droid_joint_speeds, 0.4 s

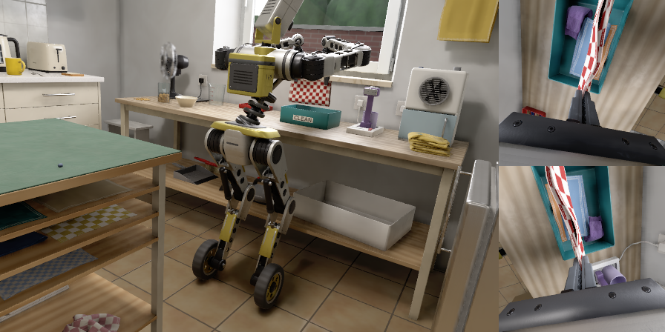R joints 103 24 -86 79 91 -95 -35, 537 -104 1025, 20 0 -98, 98 0 20, 3. L joints 95 18 -73 76 -100 103 146, 536 73 1025, 20 0 -98, -98 0 -20, 3. Torso joints 350. Base. Camera -1423 -845 1121, 82 49 -28, 53 -84 8

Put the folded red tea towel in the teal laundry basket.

[-0.05, -0.23, -0.01, -0.56, -0.11, 0.08, -0.33, 1.00, 0.04, -0.24, -0.06, -0.61, -0.12, -0.15, -0.37, 1.00, 0.000, 0.000, 0.000, 0.000]
